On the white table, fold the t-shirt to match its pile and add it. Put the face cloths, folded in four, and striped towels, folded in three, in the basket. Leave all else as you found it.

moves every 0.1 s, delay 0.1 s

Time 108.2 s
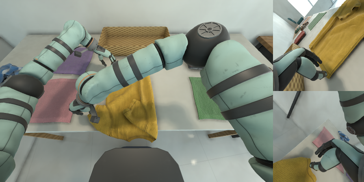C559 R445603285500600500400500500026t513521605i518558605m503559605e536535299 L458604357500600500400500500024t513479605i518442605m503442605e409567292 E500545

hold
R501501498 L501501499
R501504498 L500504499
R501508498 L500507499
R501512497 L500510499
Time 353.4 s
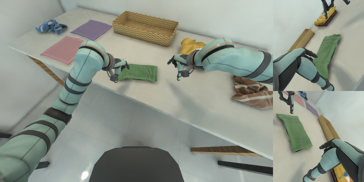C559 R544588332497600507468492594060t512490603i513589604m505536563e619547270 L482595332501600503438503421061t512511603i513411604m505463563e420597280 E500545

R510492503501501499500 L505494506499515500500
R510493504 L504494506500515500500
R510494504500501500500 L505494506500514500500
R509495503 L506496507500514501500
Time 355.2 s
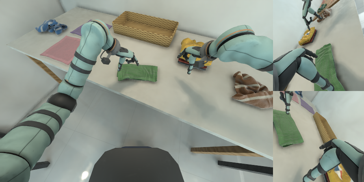C559 R554584337497600508471492595060t512490603i513589604m505536563e621544266 L489592340501600500407500464061t512511603i514411604m505463569e427588288 E500545

Lm499454531
Li502500500m500459514
Lm500477502
Lm500490499
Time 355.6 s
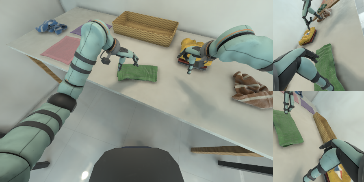C559 R554584337497600508471492595060t512490603i513589604m505536563e621544266 L489592340501600500407500464081t512511603i517414605m504417606e427588288 E500545

hold
L500498499500501500500t500499500i500498499m500499500
L501498500500503500500
L502499502501505500500t500496501i500499500m500501500
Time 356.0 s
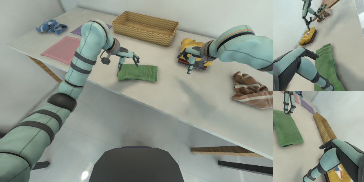C559 R554584337497600508471492595060t512490603i513589604m505536563e621544266 L489592340501600500407500464081t512510603i518414605m503411605e427588288 E500545

L504500503501506500500t500498501i500499500m500503500
L506501504500508500500t500495501i500503500m500505500
L507502505500509500500i500504500m500505500
L507504505500510500500t500494500i500502500m500505500
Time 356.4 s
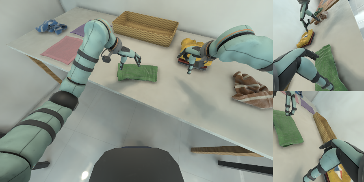C559 R554584337497600508471492595060t512490603i513589604m505536563e621544266 L491593342500600500403500475077t513506604i518417606m504415605e431586290 E500545

L507505505500511500500i500499499m500505500
L507506506501510500500t500496500i500503498m500505500
L507506506501510500500t500495500i500502499m500505500
L507508505500510500500t500495500i500492498m500505500
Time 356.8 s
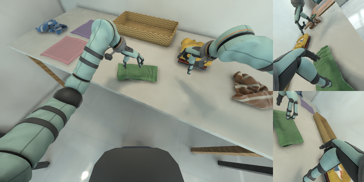C559 R554584337497600508471492595060t512490603i513589604m505536563e621544265 L495596345500600500400500491066t513500604i517423607m504421605e436584292 E500545

L508511506500510500500t500495500m500505500
L508514506501510500500t500495500m500505500
L507518505501510500500t500495500m500505500
L505520503501508500500t500495500m500505500
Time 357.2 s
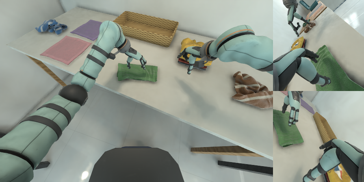C559 R554584337497600508471492595060t512490603i513589604m505536563e621544265 L498601348500600500400500505063t513495604i517413605m504426605e440582293 E500545

L502519501t500496500m500505500e503499500
L499516499t500493500i500506502m500502500e498501499
L498512498500500500500t500499500i500502500m500502500e500503499
L498507498t500499500i500506500e502502499
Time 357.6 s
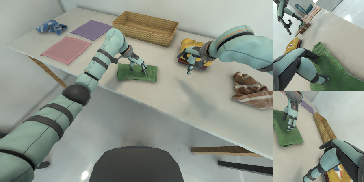C559 R554584337497600508471492595060t512490603i513589604m505536563e621544266 L500611349500600500401500512052t513488605i517416606m504432605e442583292 E500545

L499501499t500501500i500509499e502500500
Li500510500
Li500511500
Lt500490499i500504501m500504500
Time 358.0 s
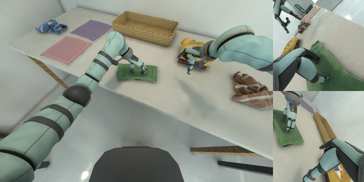C559 R554584337497600508471492595060t512490603i513589604m505536563e621544265 L500612349500600500401500512047t513489605i517426606m504433605e442583292 E500545

Lt501477495i500510499m500509498
Lt502469491i500516498m500512497
Lt502481495i500512498m500510498
L498498499t499517504i500498500m500495502
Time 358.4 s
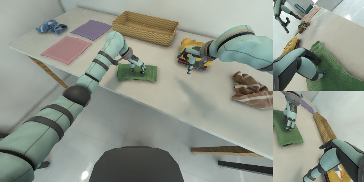C559 R554584337497600508471492595060t512490603i513589604m505536563e621544265 L500612349500600500401500512010t514464599i517440605m504443603e442583292 E500545

Lt498527506i500490501m500488502
hold
hold
hold
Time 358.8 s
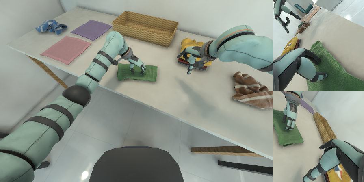C559 R554584337497600508471492595060t512490603i513589604m505536563e621544265 L500612349500600500401500512038t513484604i517434605m504434605e442583292 E500545

hold
hold
L499500499
L499501499
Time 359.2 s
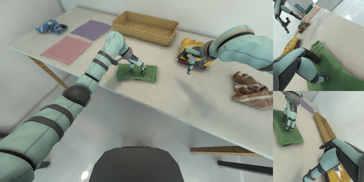C559 R554584337497600508471492595060t512490603i513589604m505536563e621544266 L500612349500600500401500512043t512488604i517433605m504432605e442583292 E500545

L499501498
hold
L499500499t501501500i501500500m500500501
L499501499t501499500
Lt501491499i500505499m500502500
Lt501483498i500510499m500504499
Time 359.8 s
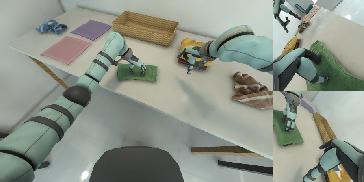C559 R554584337497600508471492595060t512490603i513589604m505536563e621544266 L500613349500600500401500512042t513488604i518433605m504433605e442583292 E500545

Lt501481497i500512499m500506499
L498501499t501488498i500508499
L498501499t500496499m500504500
L498501499t500502501i500502500
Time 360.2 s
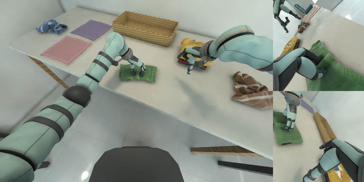C559 R554584337497600508471492595060t512490603i513589604m505536563e621544266 L500613349500600500401500512018t514471602i518443604m504439604e442583292 E500545

Lt499504502i500500501
L498502499m500501501
hold
Lt500503500
L498502499t500505500i500498500m500499500
Lt500509501i500495500m500497500
Lt500510501i500493500m500496500
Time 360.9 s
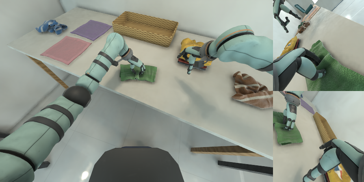C559 R554584337497600508471492595060t512490603i513589604m505536563e621544266 L500613349501600500401500512021t513475603i518443605m504440605e442584292 E500545

Lt500510501i500493501m500496501
Lt499509501i500493501m500496501
Lt499508501i500494501
Lt500507501m499497501
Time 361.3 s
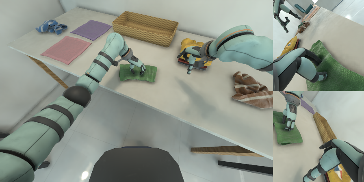C559 R554584337497600508471492595060t512490603i513589604m505536563e621544266 L500613349500600500401500512033t513484604i518438605m504437605e442583292 E500545

Lt500500501i500498500m500499500
Lt501490499i500505500m500502500
Lt501482496i500510498m500505499
Lt502478494i500513497m500507499
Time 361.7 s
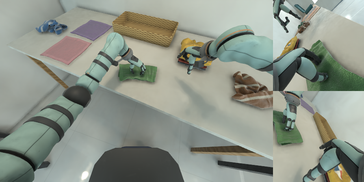C559 R554584337497600508471492595060t512490603i513589604m505536563e621544266 L500613349500600500401500512032t513482605i517438605m504437605e442583292 E500545

Lt502482495i500512497m500507499
Lt501490498
Lm500504500
Lt500495499i500505499
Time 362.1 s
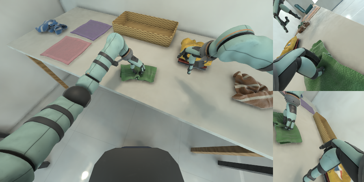C559 R554584337497600508471492595060t512490603i513589604m505536563e621544266 L500613349500600500401500512009t514467602i518447603m504444603e442584292 E500545

L498502498t500493498i500507499m500504500
Lt500494498
L498502499t500491497i500508498m500504499
Lt501489496i500509497m500504499
Li499510497m500504499
Lt500488495m500504499
hold
L498502499t501488495i500511497m500504499
hold
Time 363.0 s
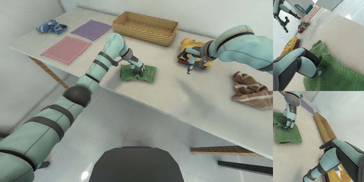C559 R554584337497600508471492595060t512490603i513589604m505536563e621544266 L500613349501600500401500512005t514467602i517449604m503449604e442584292 E500545

Lt501487495
Lm500504499
Li499511496
Lm500505499
hold
Lt501486494
Li500512496
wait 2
L498496499
L498493499
L498487499t501485494
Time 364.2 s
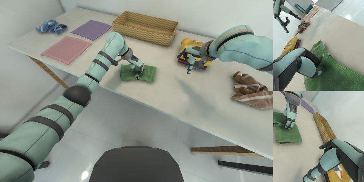C559 R554584337497600508471492595060t512490603i513589604m505536563e621544266 L500612349500600500401500512005t514467603i517450605m503450604e442583292 E500545

L499481499m501505498
L499478498
L499479498i500512496
L499483499500499501500
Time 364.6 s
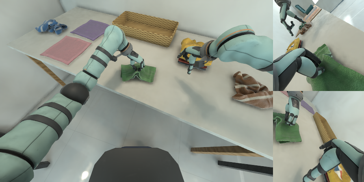C559 R554584337497600508471492595060t512490603i513589604m505536563e621544266 L500604349500600500401500512004t514467603i517450605m504450604e441580294 E500545

L499488499
hold
L499497499t501484493
hold
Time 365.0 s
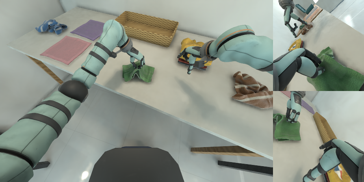C559 R554584337497600508471492595060t512490603i513589604m505536563e621544265 L500601349499600500401499511004t514467603i518450605m504450604e441578295 E500545

hold
L499493498
L499486498500500499500
L498479498
L498474498
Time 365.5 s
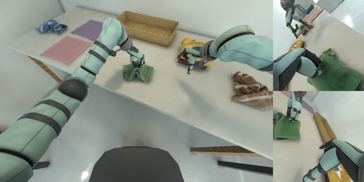C559 R554584337497600508471492595060t512490603i513589604m505536563e621544265 L499597349500600500401500511004t514467603i518450605m504450604e440576296 E500545

L497472498
L496473498500499499500
L495477498500495498500
L493480499500491497500
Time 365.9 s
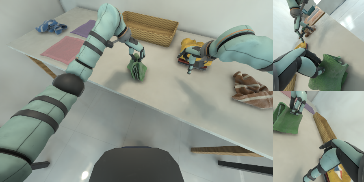C559 R554584337497600508471492595060t512490603i513589604m505536563e621544265 L499586348501600500400501509004t514467603i518450605m504450604e438571298 E500545

L491482498500489497500
L489483498500488497500
L487485499500488497500
L486487500500488497500
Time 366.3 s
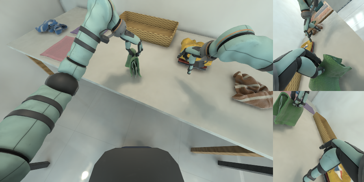C559 R554584337497600508471492595060t512490603i513589604m505536563e621544265 L495579348505600501400505492004t514467603i518451605m504450604e432572297 E500545

L486488500500488498500e490505497
L486489500500488498500
L486490500501488497500t502484494
L486491500501488497500
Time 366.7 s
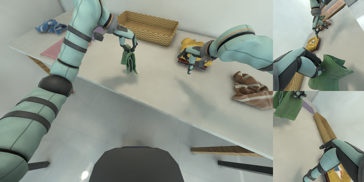C559 R554584337497600508471492595060t512490603i513589604m505536563e621544265 L490575349508600502403508476004t513467603i518451605m504449605e428573296 E500545

L487493500501488498500m500506498
L488493500502488498500i499512495
L488493501503488498500
L488494501502488498500t503484493m500507497
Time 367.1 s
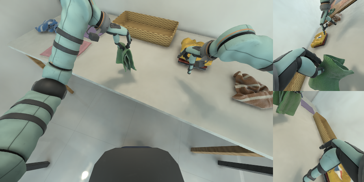C559 R554584337497600508471492595060t512490603i513589604m505536563e621544265 L484571350511599507411513457004t512467603i518450605m504449605e421575294 E500545

L488494501502489498500
L488494501503489498500
L489494501503488498500
L489494501503488498500
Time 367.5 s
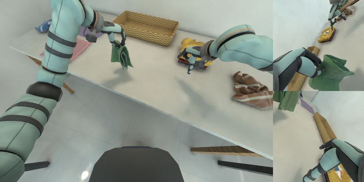C559 R554584337497600508471492595060t512490603i513589604m505536563e621544265 L479570351512598512420517442004t511466603i518451605m504449605e417577292 E500545

L488494501503488499500e497505496
L488495501503488499500
L489495501503488498500i499512495
L489495501502488498500
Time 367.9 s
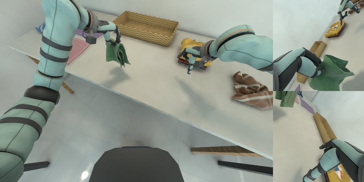C559 R554584337497600508471492595060t512490603i513589604m505536563e621544266 L474568352512598519433522429004t511466603i518451605m504449605e414579290 E500545

L488495501502488498500
L488495501503488498500
L489495502503488498500
L489496502503488498500
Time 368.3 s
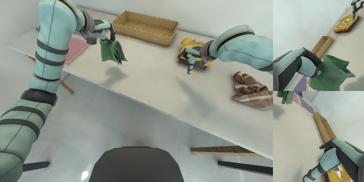C559 R554584337497600508471492595060t512490603i513589604m505536563e621544265 L469566354511596525448526419004t510466603i518451605m504448605e412580288 E500545

L488496502503489499500
L488496502503489499500
L489496502503488498500
L489497502503488498500
